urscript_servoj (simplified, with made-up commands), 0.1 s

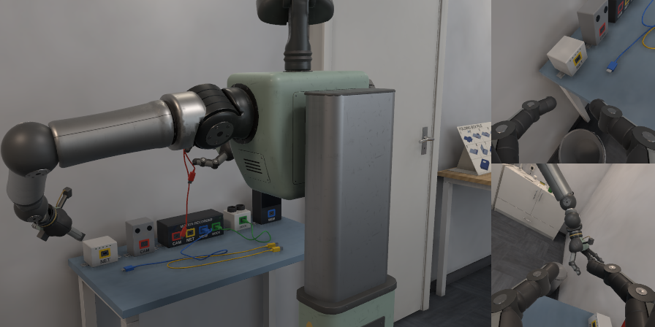R joints 55 50 -70 136 -18 -2 122, 378 96 1173, 8 99 -14, 81 2 59, 30, tips 0 -25 145, 23 103 129, 0 23 147, -23 107 124. L joints 36 85 -64 100 -15 19 132, 561 398 958, 61 -54 -58, -78 -55 -31, 36, tips 0 28 145, 23 -102 130, 0 -26 147, -23 -103 129. Torso joints 799. Base. Camera -818 795 1423, 79 -58 -20, -59 -80 -1
right: servoj([0.9562, 0.8723, -1.2282, 2.3734, -0.3226, -0.0268, 2.1366])
right: rq_move(194)
right: set_thumb([0.000, -0.025, 0.145])
right: set_index([0.023, 0.103, 0.129])
right: set_middle([0.000, 0.023, 0.147])
right: set_ring([-0.023, 0.107, 0.124])
left: servoj([0.6225, 1.4905, -1.1116, 1.7405, -0.2589, 0.3319, 2.3104])
left: rq_move(181)
left: set_thumb([0.000, 0.028, 0.145])
left: set_index([0.023, -0.102, 0.130])
left: set_middle([0.000, -0.026, 0.147])
left: set_ring([-0.023, -0.103, 0.129])
set_torso([0.799])
set_base([0.000, 0.000, 0.0000])

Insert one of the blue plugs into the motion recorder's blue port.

right: servoj([0.9541, 0.7123, -1.2746, 2.3284, -0.3250, -0.1837, 2.1182])
right: set_index([0.023, 0.102, 0.130])
right: set_middle([0.000, 0.023, 0.146])
right: set_ring([-0.023, 0.111, 0.118])
left: servoj([0.6228, 1.4921, -1.1111, 1.7423, -0.2587, 0.3325, 2.3115])
left: set_thumb([0.000, 0.029, 0.145])
left: set_ring([-0.023, -0.102, 0.129])
